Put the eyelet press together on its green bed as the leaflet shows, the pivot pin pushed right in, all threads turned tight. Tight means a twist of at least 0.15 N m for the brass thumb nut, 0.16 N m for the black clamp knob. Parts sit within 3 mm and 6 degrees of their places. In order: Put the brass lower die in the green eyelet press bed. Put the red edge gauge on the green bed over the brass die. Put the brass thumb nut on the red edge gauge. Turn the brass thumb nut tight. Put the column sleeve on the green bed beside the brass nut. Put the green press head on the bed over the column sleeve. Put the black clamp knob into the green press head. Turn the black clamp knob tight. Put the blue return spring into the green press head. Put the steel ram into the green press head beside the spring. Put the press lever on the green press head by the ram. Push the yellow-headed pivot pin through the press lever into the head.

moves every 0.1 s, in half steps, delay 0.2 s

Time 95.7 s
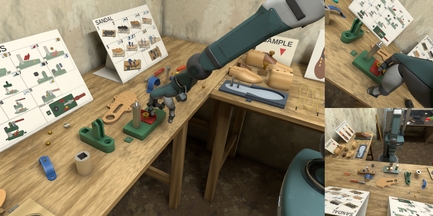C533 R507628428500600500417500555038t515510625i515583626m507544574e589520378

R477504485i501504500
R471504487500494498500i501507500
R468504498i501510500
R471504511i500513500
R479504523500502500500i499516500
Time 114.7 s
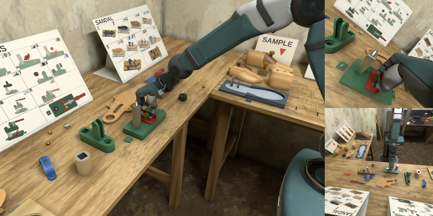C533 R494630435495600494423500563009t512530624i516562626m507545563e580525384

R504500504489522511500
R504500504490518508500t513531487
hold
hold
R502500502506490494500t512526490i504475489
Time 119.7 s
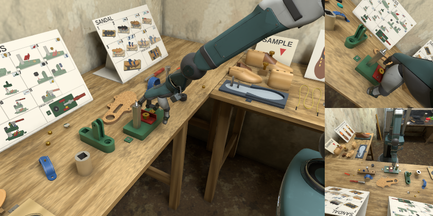C533 R504624426500600500415500553051t515509624i510607621m506544574e591519377

R502528506i502494501
R488520505
R482508497500498498500i501501500
R481504489500496498500
R473504487500494500500i501507500
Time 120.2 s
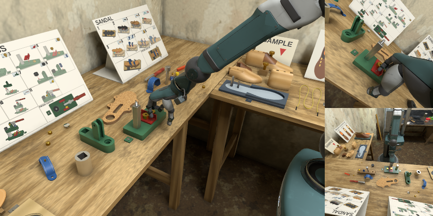C533 R505629429499600500417500555037t515509624i515579626m506544574e588520379

R466502494i501509500
R468502508i501513500
R475502519i500516499
R483500521500502500500i498519499
R489500519i498525499
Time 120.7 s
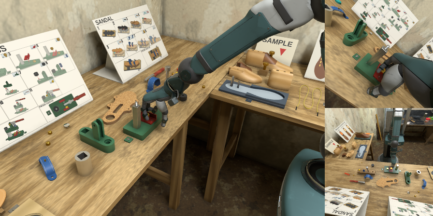C533 R500630427500600500415500553033t515509625i518572625m506544574e584522380

Ri497530500
Ri497534499
R493500516t500502500i496530500
R502498506t500514500i496506502
R515494487500500500500i497503502
R517486481500498500500t500505500i498499500
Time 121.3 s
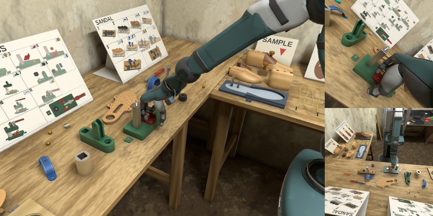C533 R499630428500600500415500553031t515510625i518569624m506544574e585522380

R511474483500498500500t501512497i501482496m501500498
R496476498504494498500t502523493i503472491m501500497
R483490517510486496500t500503500i499501500m500500501
R473498527514482493500m500500502
R474500531514480493500m500500502
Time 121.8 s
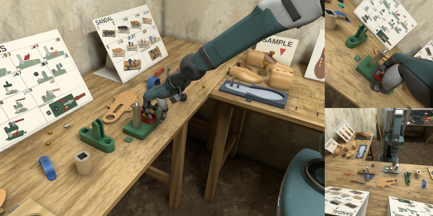C533 R501625426501600502413500549000t516534621i517553621m507544572e587520378

R476500531516480493500
R476502531514482493500
R481508521510488496500
R492516508
R500520502502498500500
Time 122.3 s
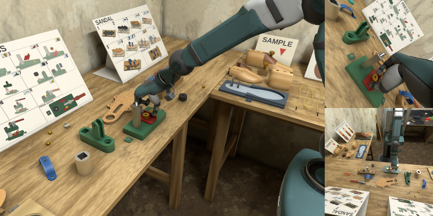C533 R494625434506599515406500533017t515524624i515569625m507544574e581524382

R500518500
R500512500
hold
hold
Rt500502500
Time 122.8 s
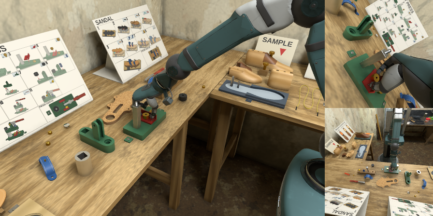C533 R494630435506598517405500531018t515524624i515569625m507544574e580525383

Rt500505500i500497500
Rt500505500
R500500500500502500500t500505500i500496500
Rt500499500i500496500
R500500500500502500500t500499500
Ri500499501
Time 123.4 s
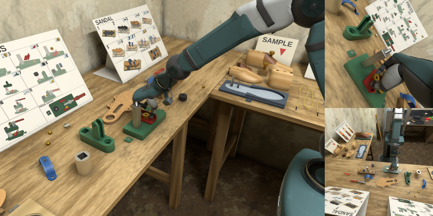C533 R494629435506598517405500532012t515528625i515566625m507544574e580525383

R500500500498502500500t501513497i502490497m500500499
R500500500498504502500t502525492i503479492m500500497
R500500502492512504500t503533487i505471486
R500500504486520505500t504531487i505473487m500500497
R502500504484524507500t505532487i505472488m500500497
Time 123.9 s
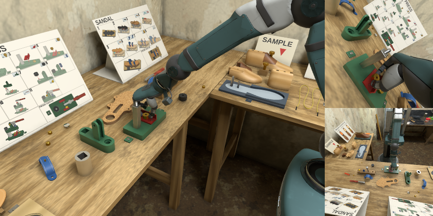C533 R494630435505599513407500536009t514529624i515563625m507544572e580525383

R502498504484524507500i505473488m500500497
R502500504490516504500t508532487m500500497
R502500504
Rt509532487m500500497
hold
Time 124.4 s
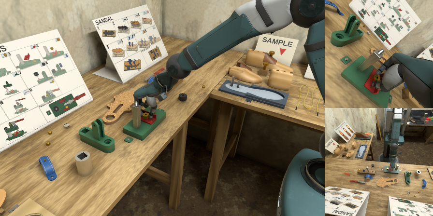C533 R494630434502600502414500550008t512530624i516563625m507544568e580525384

R502500504500502500500
R502500504494508504500t508532487m500500497
R502500504490516506500
R502500504488520509500
R504500504488520509500
R502500504492512504500
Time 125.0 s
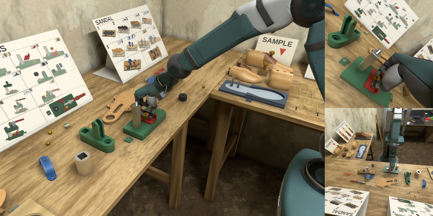C533 R494630435499600498418500557008t512530624i515562624m507544564e580525384

Rt510532486m500501499
R502500502
hold
R502500502500502502500t511532487
R502500504496510504500
R504500504490518508500
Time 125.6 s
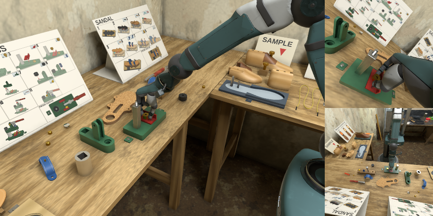C533 R494630435495600494423500563008t511530624i515563625m507545563e580525384

R504500504489522511500
R504500504491520510500t513532487i505474489
R504500504494512506500
hold
hold
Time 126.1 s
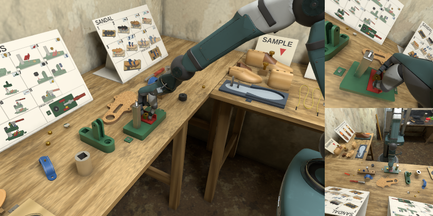C533 R494630435486598488433500574008t510531624i515563625m507545563e581524384

hold
Rt515532486
R502500504502496496500t508517495i502486495
R500500502508484492500t499500500i500499500
R500500502513476487500t500498500i500502500
R500500500515474487500t500496500i500504500
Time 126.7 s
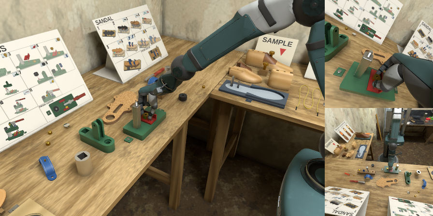C533 R494630435490599489429500570009t510530624i515564625m507545563e581524384

R498500500515474489500t501494500i500506500m500500502
R498500498515472489500t503494500i500507500m500499506
R498500498512478491500t504494500i500503500m499500507
R500500498506490496500m499500506
Rt503494501m500500506
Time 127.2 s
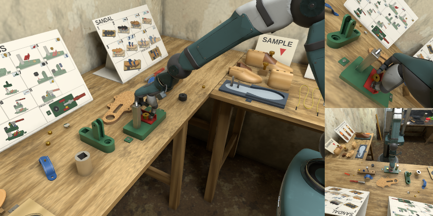C533 R494630435501600502414500552017t514526623i515571625m507544567e580525384

Rm500499504
Rt501499501m500499504
R500500500504494498500t499502500
R500500498512482495500t499503500
R498500496516474493500
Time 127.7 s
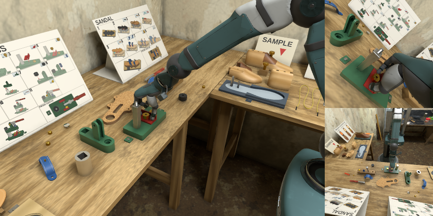C533 R494630435502600504413500549021t516521625i515571625m506543574e580525384

R498500496518472493500t499502500
R500500498514478493500
hold
R500500500502498500500
hold
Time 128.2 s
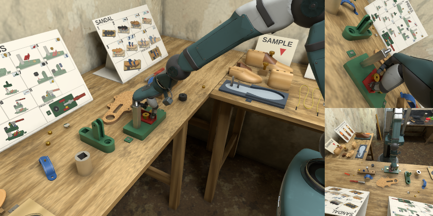C533 R494630435506598517405501532018t515524624i515571625m506543574e580525383

hold
Rt500505500i500497500
hold
R500500500498502500500
Rt500504500i500497500
Rt500499500i500497501
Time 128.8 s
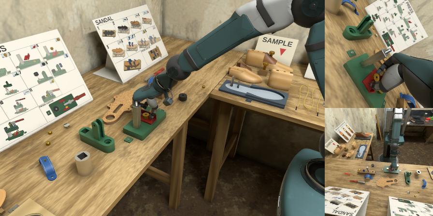C533 R494630435506598517405500532013t515527624i515569625m506543574e580525383

hold
R500500500500502500500i500496500
R500500500498504502500i500493500
R500500502492512502500
R500500502486520505500t501508499i501493498
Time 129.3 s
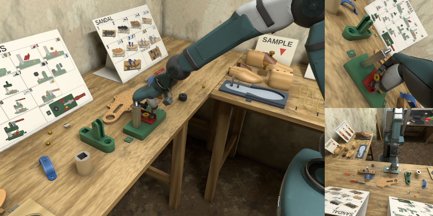C533 R494630435506599516406500533012t515527625i515565626m506543574e580525383

R502500504484524507500t502520494i503482492m500500497
R504500504484524507500t504531489i505472487
R502500502490516504500m500500497
Rt504520493i503479492m500500497
Rm500500497
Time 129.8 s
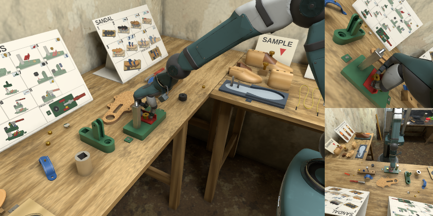C533 R494630435502600503413500550009t513529624i516563625m506544572e580525384

Rt505523492i503477491m500500497
R500498500500502500500t506528489i505473488m500500497
R502498502494508504500t505521493i504479492m500500497
R502498502490516506500m500500497
R502498502488520509500t505514496i502485495m500500497
